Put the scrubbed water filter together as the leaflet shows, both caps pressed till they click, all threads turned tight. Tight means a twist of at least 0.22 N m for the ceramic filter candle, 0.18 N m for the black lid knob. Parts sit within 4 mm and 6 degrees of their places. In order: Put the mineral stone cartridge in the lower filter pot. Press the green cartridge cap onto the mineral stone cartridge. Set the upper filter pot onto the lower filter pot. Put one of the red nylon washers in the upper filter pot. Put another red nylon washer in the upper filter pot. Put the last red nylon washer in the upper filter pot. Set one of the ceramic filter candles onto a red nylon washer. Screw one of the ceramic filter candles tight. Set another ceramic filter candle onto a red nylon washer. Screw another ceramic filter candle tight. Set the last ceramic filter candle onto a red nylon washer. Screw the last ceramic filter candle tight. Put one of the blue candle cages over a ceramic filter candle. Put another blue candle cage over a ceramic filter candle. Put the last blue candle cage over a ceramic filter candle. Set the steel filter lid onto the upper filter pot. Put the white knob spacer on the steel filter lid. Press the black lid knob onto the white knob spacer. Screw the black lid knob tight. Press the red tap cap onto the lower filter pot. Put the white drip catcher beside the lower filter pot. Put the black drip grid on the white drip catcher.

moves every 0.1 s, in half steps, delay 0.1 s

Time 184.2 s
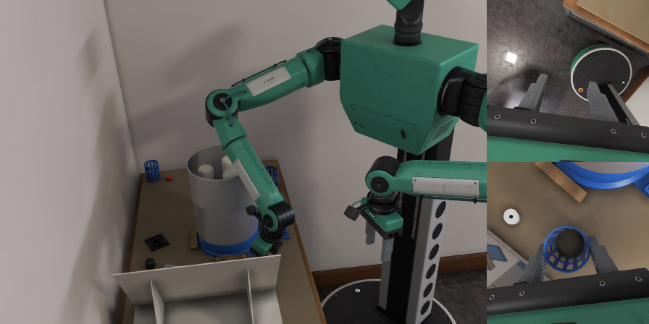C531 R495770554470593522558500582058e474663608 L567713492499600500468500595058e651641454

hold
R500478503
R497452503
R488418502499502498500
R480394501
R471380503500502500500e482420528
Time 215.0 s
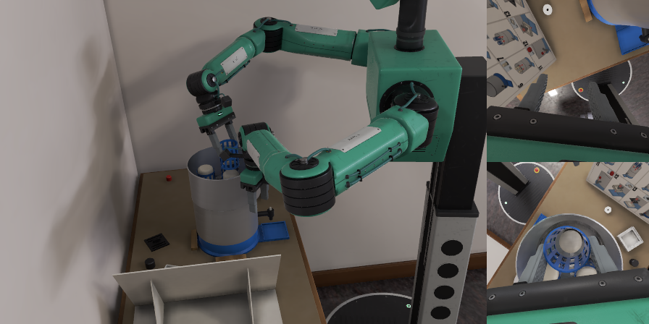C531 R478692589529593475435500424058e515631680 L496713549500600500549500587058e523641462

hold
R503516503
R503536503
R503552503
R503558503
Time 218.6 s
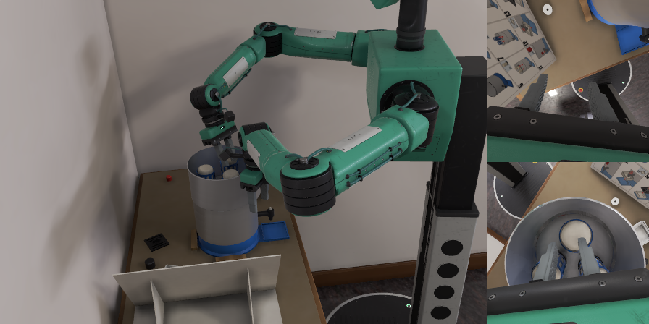C531 R478702597526594478436500423028e517633688 L496713549500600501549500587058e523641462

R508474631506498508500
R506484633508498509500
R506498630508498509500
R504514627508496509500
R501548614508496509500
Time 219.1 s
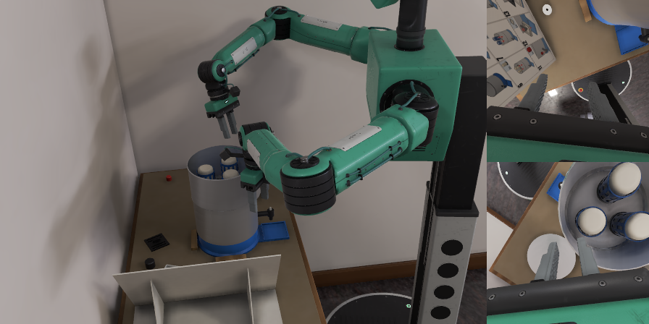C531 R479698632519597484438499422028e530629713 L496713549500600501549500587058e523641461

R496578599508498509500e527524542
R493602579510498509500e517532527
R488610564509498511500
R489618553509496511500
R488618549509498511500
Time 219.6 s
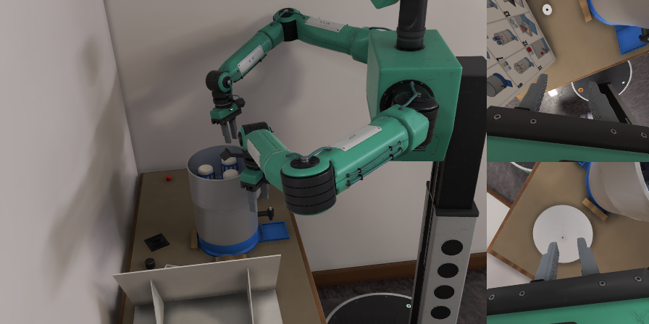C531 R477719653511599491440499420028e535636720 L496713550500600500549500587058e523641462

R487620544508498509500
R489622540508498509500
R490622535506498511500e487558482
R490616529505498509500
R494590518504498507500
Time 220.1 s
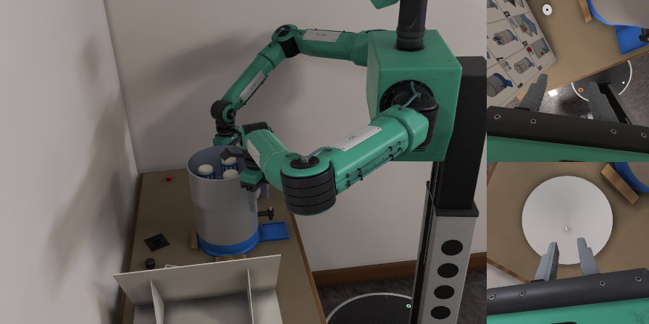C531 R473755665503600498442500419028e534654718 L496713550500600500549500587058e523641462

R498560507504498505500
R500528503
hold
hold
R502498499
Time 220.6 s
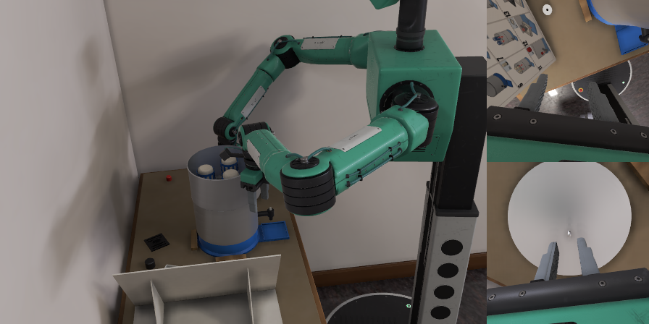C531 R472766667500600500442500418028e533659716 L496713549500600500549500587058e523641461

hold
hold
R502498499
R500498497
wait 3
R504522499
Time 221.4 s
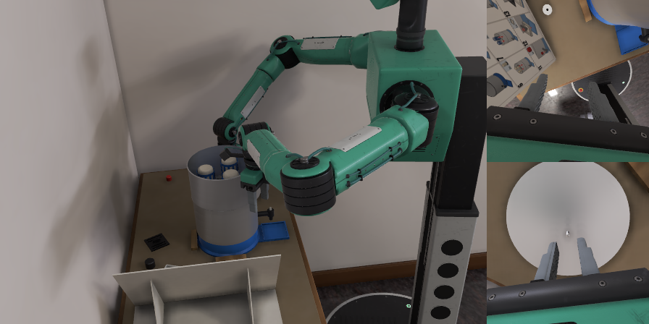C531 R472766666500600500442500418028e532659716 L496713549500600500549500587058e523641462

R506544501
R506554501
R503544500
R503526500
R503508500
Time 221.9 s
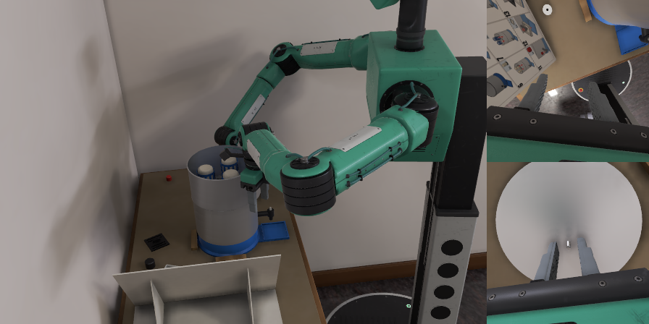C531 R472777666501600500442500418028e532666713 L496713550500600500549500587058e523641462

hold
R503498500500500503472
hold
R501498502500500500500
R503498500
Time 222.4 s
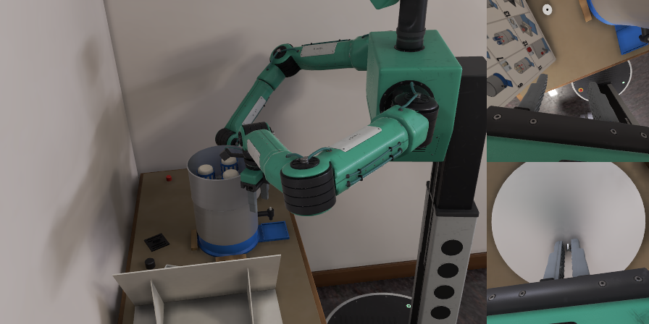C531 R472778666499600500442499418005e532666713 L496713549500600500549500587058e523641461

hold
hold
R503482500
R502460499
R496432498
R490410498500502500500e499448511
